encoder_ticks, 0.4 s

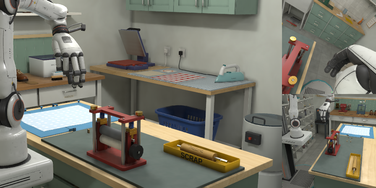R joints -33 -2 106 -72 130 92, 414 102 340, 2 0 -100, -26 -96 0, 60, tips 22 26 177, 34 108 178, 9 107 178, -14 58 94, -30 56 85. Torso joints 578. Base. Camera -561 -1324 660, 67 71 -21, 73 -68 1
1674,2025,3256,1230,3526,3091,60,22,26,177,34,108,178,9,107,178,-14,58,94,-30,56,85,578,0,0,2048

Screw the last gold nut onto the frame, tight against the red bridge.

1655,2005,3266,1209,3539,3055,61,22,26,177,34,108,178,9,107,178,-14,58,93,-30,56,85,578,0,0,2048
